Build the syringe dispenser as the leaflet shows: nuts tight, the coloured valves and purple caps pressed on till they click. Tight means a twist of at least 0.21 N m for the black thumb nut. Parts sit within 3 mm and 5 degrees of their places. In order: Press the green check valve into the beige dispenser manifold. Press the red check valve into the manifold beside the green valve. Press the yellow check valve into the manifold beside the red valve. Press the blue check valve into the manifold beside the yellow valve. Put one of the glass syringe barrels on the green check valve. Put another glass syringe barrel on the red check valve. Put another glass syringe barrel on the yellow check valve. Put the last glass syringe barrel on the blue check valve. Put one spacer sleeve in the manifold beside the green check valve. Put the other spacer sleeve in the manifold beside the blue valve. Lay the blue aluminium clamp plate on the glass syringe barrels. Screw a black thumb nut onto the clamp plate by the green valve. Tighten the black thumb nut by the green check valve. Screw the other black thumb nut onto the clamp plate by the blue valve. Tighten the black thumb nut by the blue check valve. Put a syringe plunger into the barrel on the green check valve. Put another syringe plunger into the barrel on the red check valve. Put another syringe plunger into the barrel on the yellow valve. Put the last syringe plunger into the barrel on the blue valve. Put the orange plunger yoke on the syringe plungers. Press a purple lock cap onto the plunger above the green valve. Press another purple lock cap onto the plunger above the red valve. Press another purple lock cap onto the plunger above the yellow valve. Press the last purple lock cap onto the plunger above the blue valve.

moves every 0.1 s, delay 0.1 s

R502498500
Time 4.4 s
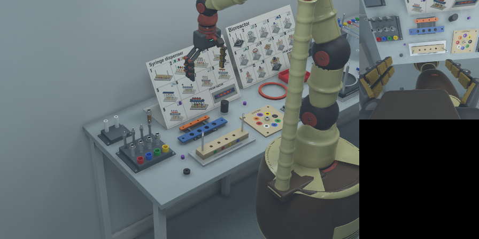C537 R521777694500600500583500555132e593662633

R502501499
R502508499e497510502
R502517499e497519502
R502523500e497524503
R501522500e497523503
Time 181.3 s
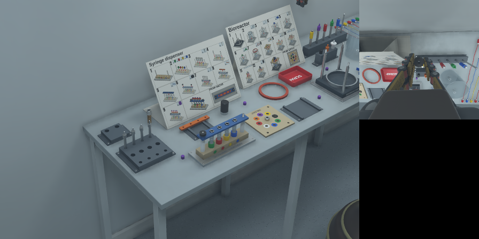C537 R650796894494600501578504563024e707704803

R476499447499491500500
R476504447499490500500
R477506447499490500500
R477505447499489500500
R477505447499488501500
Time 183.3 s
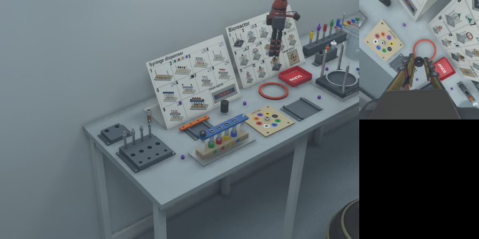C537 R598809786497600497496503600024e688693755

R477505448499486500500
R477505448499486500500
R477506448499487501500
R478505447499487501500
R478505447499487501500
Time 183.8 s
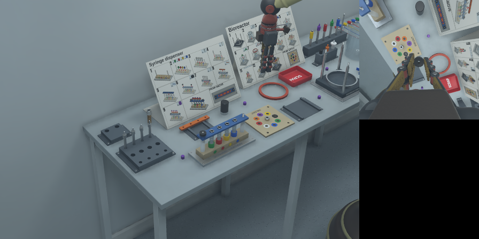C537 R585813759498600496471503596024e679698745

R477505448500488501500
R477506448500489500500
R477506448499489500500
R477505448499490501500
R477505448499491501500
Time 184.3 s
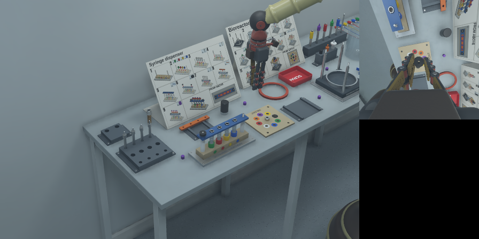C537 R572817731500600496452503588024e669707733

R478506449499492501500
R482510456499493501500
R487515466500495501500
R493518481500497501500
R498517494
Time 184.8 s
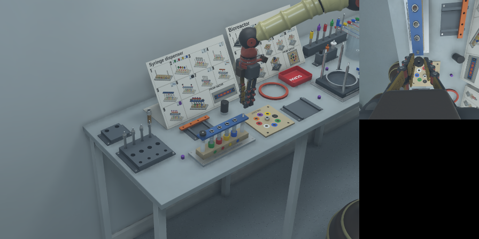C537 R562823709500600496441503581024e660717724

R502510500
R502502501
hold
hold
R501502499
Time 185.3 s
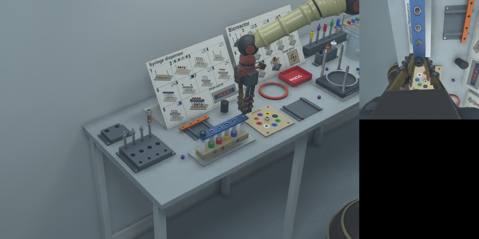C537 R561827709499600496441503581024e659718724

R501505500
R501507500
R502507500
R502507500
R502508500
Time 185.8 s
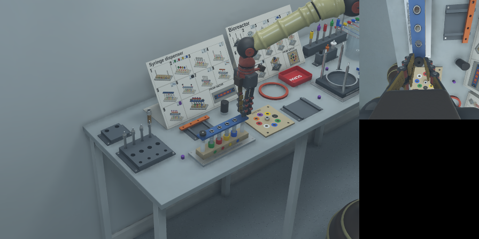C537 R561831709499600496441503581024e658720724

hold
R502500499
hold
hold
R502499499499500500513
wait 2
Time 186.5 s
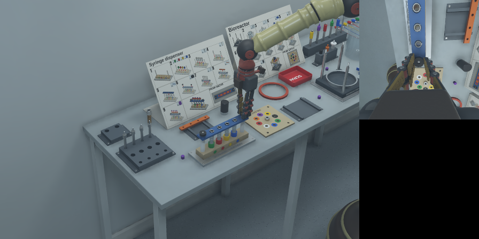C537 R561832709499600496441503581024e658721724

R502498499500500500500
R502498499502500500500
R502496499505500500500
hold
R502497499
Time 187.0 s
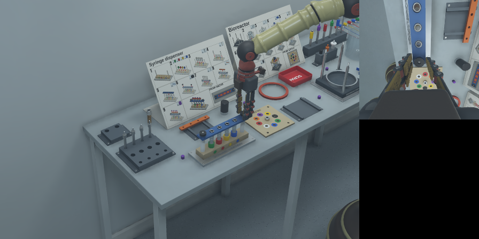C537 R561832708500600500441500581038e658721722

hold
hold
hold
hold
R503497500
hold
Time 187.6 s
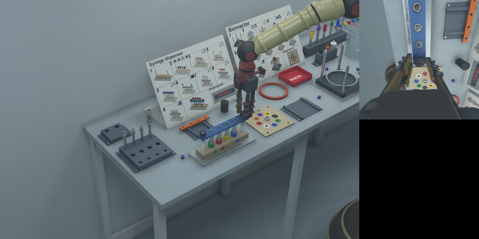C537 R561832708500600500441500581038e658721722

hold
hold
R501499500
R501499500500496500500
R502498500500478500500
R502497500500457500500
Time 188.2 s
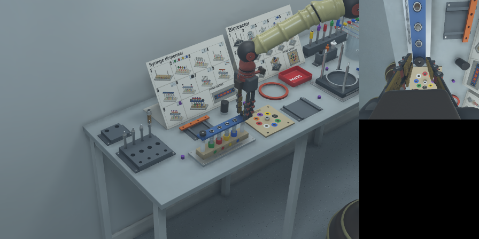C537 R561832709500600500437500578038e658721722

R502497500500446500500
R502498500500444500500
R502499500500443500500
R502498500500443500500
R501498500500443500500
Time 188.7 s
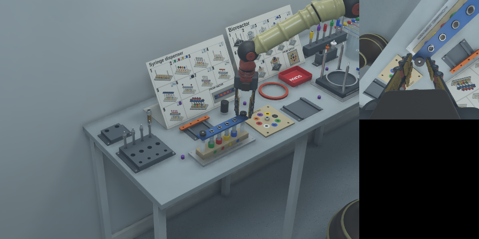C537 R561832709500600500400500493038e658721722

R501498499500444500500
R502498499500444499500
R502498500500443499500
R502498500500443500500
R502498500500447500500
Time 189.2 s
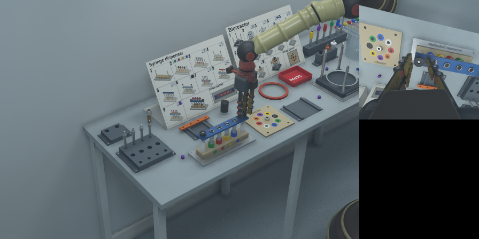C537 R561832709500600500453501412038e658721722

R502497500500466500500
hold
R502498500500498500500
R502498500500500500462
hold
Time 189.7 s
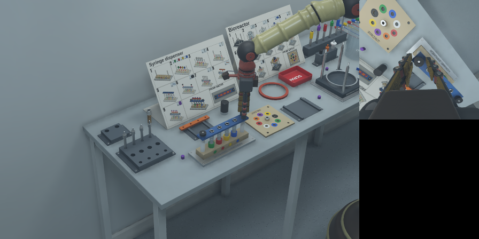C537 R561832709500600501492501400038e658721722

hold
hold
hold
hold
hold
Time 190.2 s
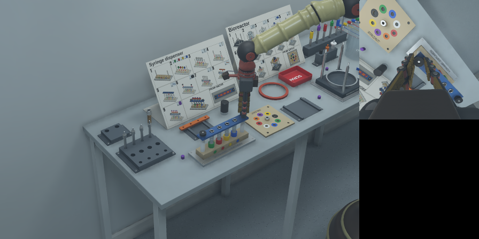C537 R561832709500600501492501400025e658721722

hold
hold
hold
hold
R501499500
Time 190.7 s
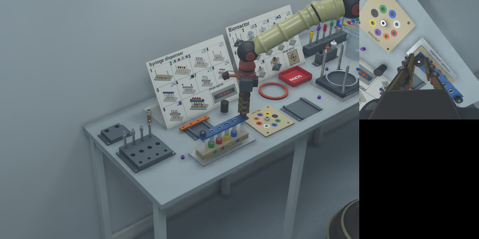C537 R561832709500600501492501400024e658721722

R501500500
hold
hold
R501500500500523501500
R501500500500546501500
R501500500500558501500
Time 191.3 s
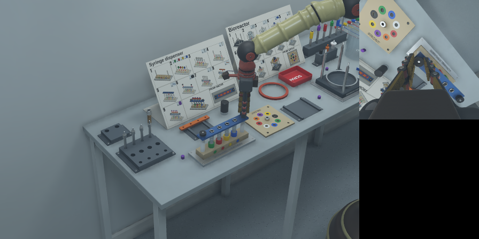C537 R561832709500600501472501404024e658721722

R502500500500559501500
R502500500500559501500
R502500500501559501500
R502500500501559501500
R502500500501559501500
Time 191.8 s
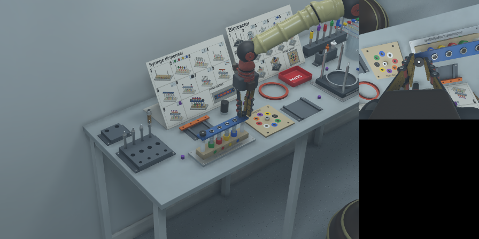C537 R561832709500600501403501476024e657721722

R502500500500559501500
R503500500501559501500
R503500500501559501500
R503500500501559502500
R503500500501559502500
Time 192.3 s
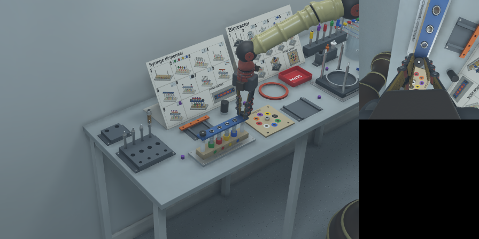C537 R561832709501600500430501571024e657721722

R503500500501559501500
R503500499501559501500
R503500499501559501500
R503500499501559500500
R503500499501559500500
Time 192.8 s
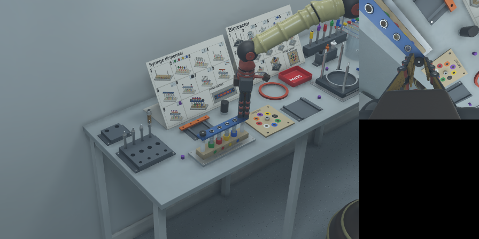C537 R561832709500600500526500597024e658721722

R503499499501559500500
R503499498501559500500
R503499498501559500500
R503499498501559500500
R502499498500559500500
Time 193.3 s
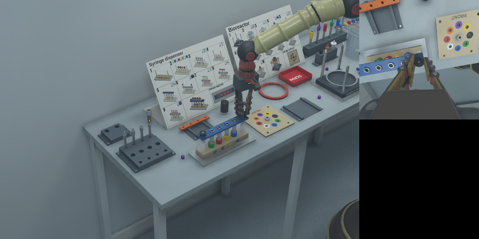C537 R561832709500600500597500526024e658721722

R502499498500559500500
R502499498500559501500
R502499498500559501500
R502499498500559501500
R501499499501555501500
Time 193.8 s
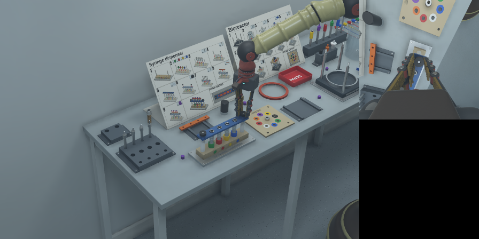C537 R561832709500600500571500430024e658721722

R501499499501536501500
hold
R501499499500503500500
hold
hold
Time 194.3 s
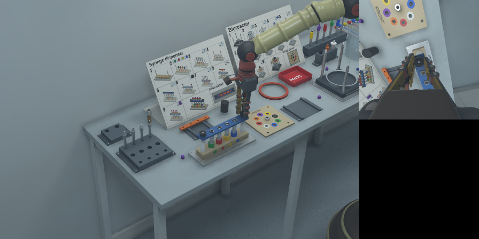C537 R561832709500600500536500407024e658721722

R501499499500500501512
hold
hold
hold
hold
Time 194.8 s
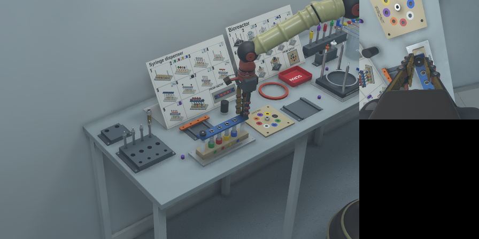C537 R561833709500600500536500407033e658721722

hold
R503497500500496500500
R502498500500477500500
R502498500500456500500
R501498500500444500500
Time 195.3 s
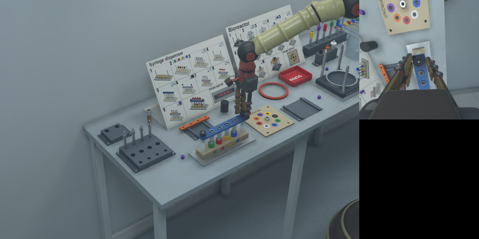C537 R561832709500600500563500422036e658721722

R502498500500442500500
R502498500500442499500
R502498500500442499500
R501498500500442500500
R502498500500442500500
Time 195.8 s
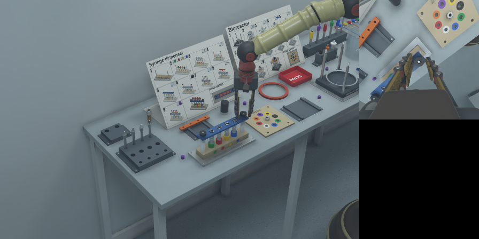C537 R561832709500600500600500504036e658721722

R502498500500441500500
R502498500500441500500
R502498500500442499500
R501498500500442499500
R501498499500442500500
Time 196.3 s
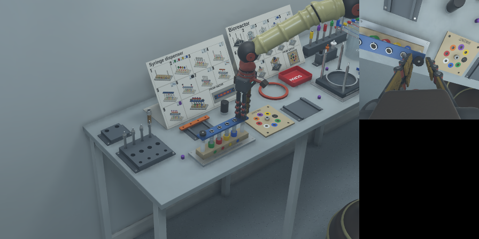C537 R561832709500600500537500593036e658721722

R502498500500442500500
R502497500500442500500
R502498500500442499500
R502498500500442499500
R502499500500441500500
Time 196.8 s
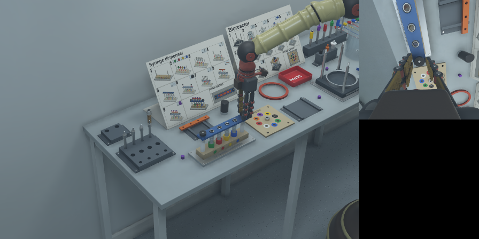C537 R561832709500600501439500579036e658721722

R501498500500441500500
R502498500500442500500
R502498499500442500500
R502498499500442500500
R501498500500442499500
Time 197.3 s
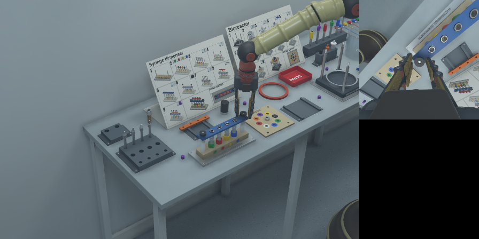C537 R561833709500600501401500486036e658721722

R501498500500442499500
R502498500500442500500
R502497500500442500500
R502497500500441500500
R502498500500445499500
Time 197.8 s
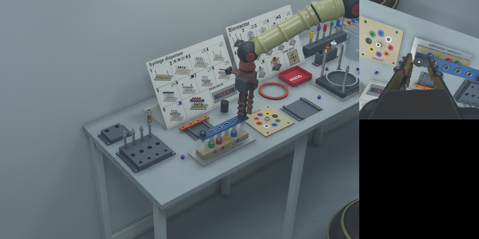C537 R561832709500600501462501408036e658721722

R502499500500465500500
R502498499500486500500
R502498499
R501498500500500500464
hold
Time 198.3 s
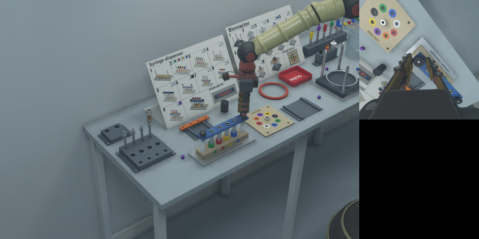C537 R561832709500600501493501400036e658721722

R502498500
hold
hold
hold
hold
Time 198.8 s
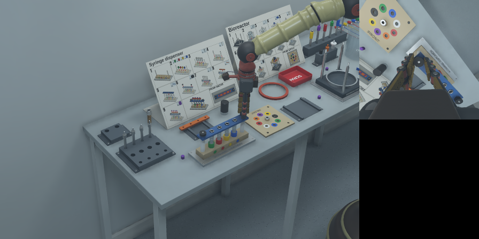C537 R561832709500600501493501400026e658721722

hold
hold
hold
R502498500500504500500
R502498500500523500500
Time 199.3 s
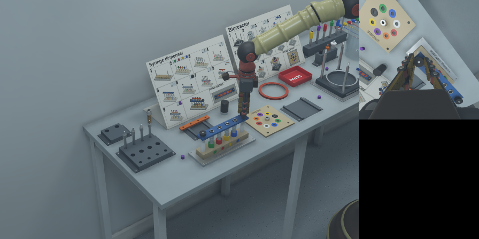C537 R561832709500600501491501400025e658721722

R502498500500545501500
R502498500500556501500
R502498500500558501500
R502498500500558501500
R502498500500558501500
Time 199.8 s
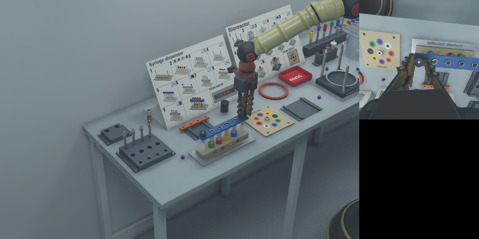C537 R561833709500600501415500447025e658721722

R502498500500558501500
R502497500500559501500
R503497500500559501500
R503497500500558501500
R503497500500558501500
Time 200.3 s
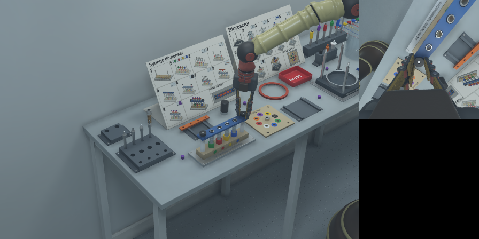C537 R561833709500600500411500547025e658721722

R503497500500559501500
R503497499500559501500
R503497499501558500500
R503497499501558500500
R503497499501558501500
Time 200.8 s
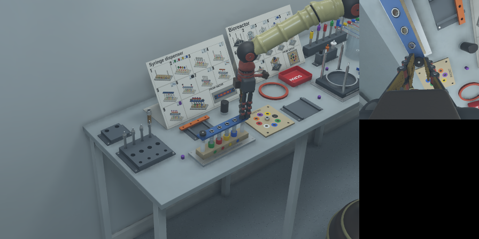C537 R561833709500600500496500600025e658721722

R503497499501558501500
R503497499500558501500
R503497499500559500500
R502497499500559500500
R502497499500558500500
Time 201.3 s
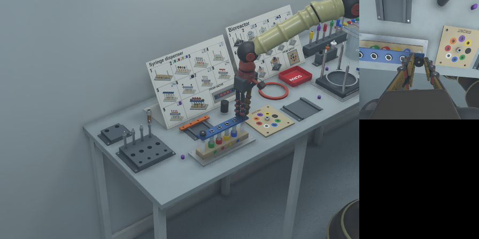C537 R561833709500600500584500554025e658721722

R502497499500558501500
R502497499501558501500
R502497499501558501500
R502497499500559501500
R502497499500559501500
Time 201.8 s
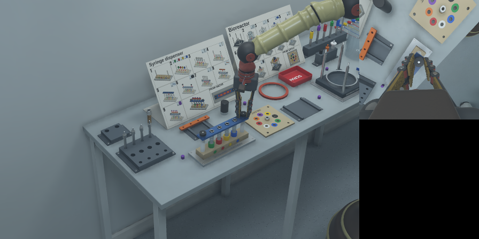C537 R561833709500600501589500454025e658721722

R502497499500558501500
R502497499500554501500
R502496499500535501500
R502496499500514501500
hold
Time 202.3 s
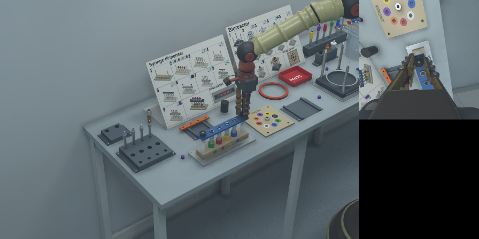C537 R561833709501600500536500407025e658721722

R502496500501500501500
hold
hold
R502496500501500501511
hold
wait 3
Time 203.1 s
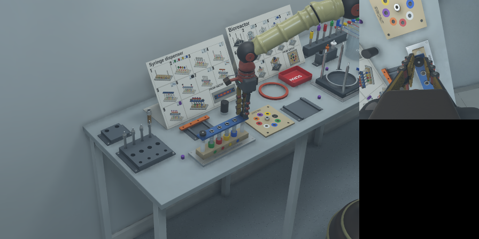C537 R561833709500600500535500406027e658721722

hold
R501499499
hold
R501499500500496500500
R502498500500477500500
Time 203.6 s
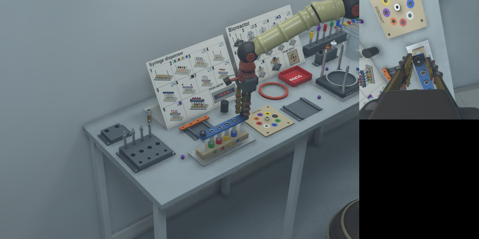C537 R561833708500600501537501407036e658721722

R502498500500456500500
R502498500500444500500
R502498500500441499500
R502498500500441499500
R501498500500442499500
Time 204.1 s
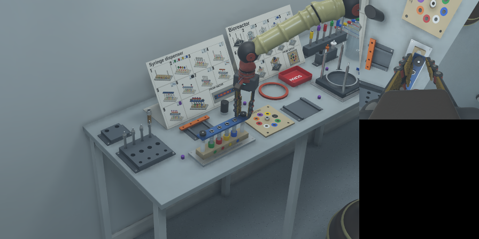C537 R561832709500600501597500474036e658721722

R502498500499442499500
R502498500499442500500
R502498500500442500500
R502498500500442500500
R501497499500441499500
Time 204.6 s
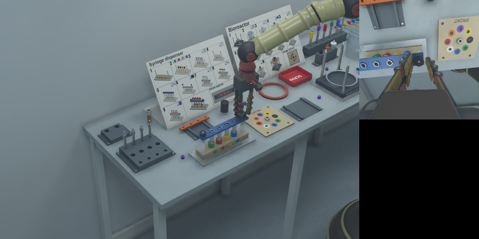C537 R561832709500600501578500562036e658721722

R501498500500442499500
R502498500500442500500
R502498500500442500500
R502497500500442500500
R502498500500442500500
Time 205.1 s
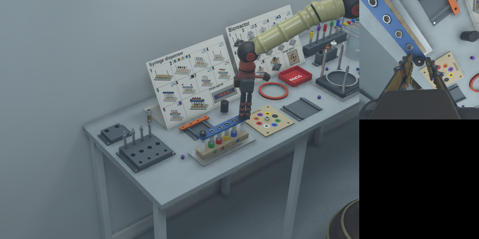C537 R561832709500600501476499597036e658721722

R502499500500441499500
R501498500500441499500
R501498500500442500500
R502498500500442500500
R503498500500442500500
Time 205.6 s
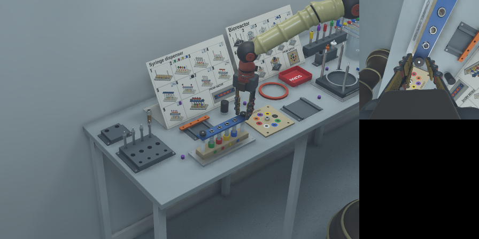C537 R561833709500600501404500528036e658721722

R502498499500442500500
R501498499500442500500
R501498500500442499500
R502498500500441499500
R502498500500441500500
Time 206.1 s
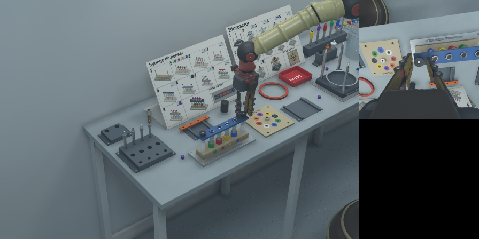C537 R561833709500600501428501431036e658722722

R502497500500442500500
R502497500500446500500
R502498500500465500500
R502499500500486500500
hold
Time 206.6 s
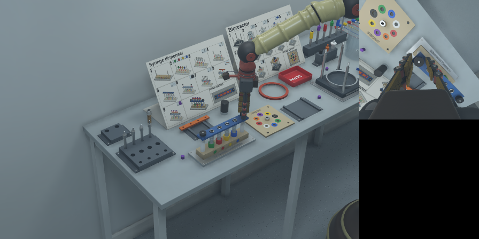C537 R561832709500600501493501400036e658721722

R501498500500500500464
hold
hold
hold
hold
hold
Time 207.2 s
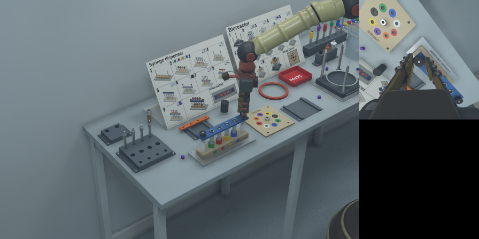C537 R561832709500600501493501400026e658721722

hold
hold
hold
hold
R502498500500504500500
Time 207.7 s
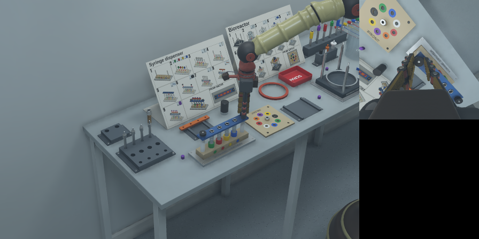C537 R561832709500600501493501400025e658721722

R502498500500523500500
R502498500500545500500
R502498500500556501500
R502498500500558501500
R503498500500558501500
